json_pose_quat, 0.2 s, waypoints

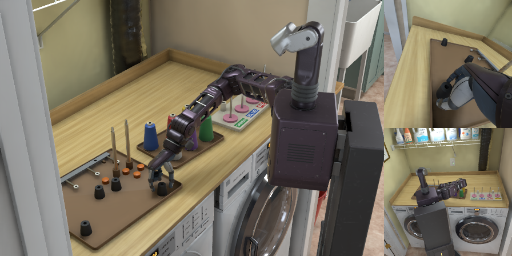R 451 -77 30, -18 33 -93, 87 49 1, 29, tips 12 11 105, 13 68 106, 5 36 63, -8 33 56, -18 33 50. Base. Camera 107 1213 1054, 16 -84 -52, -98 -19 0
{"arm": {"position": [0.451, -0.077, 0.030], "rotation": [0.163, -0.495, -0.848, -0.100], "gripper": 0.029, "thumb": [0.012, 0.011, 0.105], "index": [0.013, 0.068, 0.106], "middle": [0.005, 0.036, 0.063], "ring": [-0.008, 0.033, 0.056], "little": [-0.018, 0.033, 0.050]}, "base": [0.000, 0.000, 0.000]}

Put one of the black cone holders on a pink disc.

{"arm": {"position": [0.451, -0.078, 0.030], "thumb": [0.013, 0.010, 0.105], "index": [0.013, 0.067, 0.106], "ring": [-0.008, 0.034, 0.055], "little": [-0.017, 0.033, 0.050]}}
